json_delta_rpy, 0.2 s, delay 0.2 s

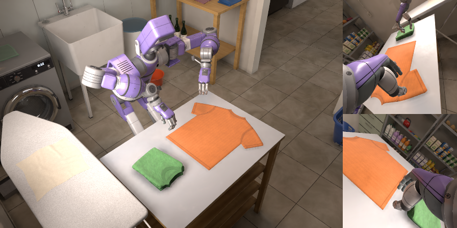R 429 -165 939, 0 0 -100, 98 17 0, 38, tips 15 21 124, 21 73 125, 4 75 125, -12 75 122. L 366 178 946, 1 0 -100, -61 79 0, 38, tips 15 -21 124, 21 -74 126, 4 -74 125, -12 -75 122. Base. Camera 1345 -959 2102, -55 50 -67, 69 72 -3

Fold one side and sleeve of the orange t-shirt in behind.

{"right": {"position": {"x": -2.8, "y": 3.8, "z": -23.2}, "rotation": {"roll": -0.2, "pitch": 0.1, "yaw": 1.3}, "grip": 0.42}, "left": {"position": {"x": -2.0, "y": -0.3, "z": -8.7}, "rotation": {"roll": 0.0, "pitch": 0.0, "yaw": -0.6}, "grip": 0.42}}
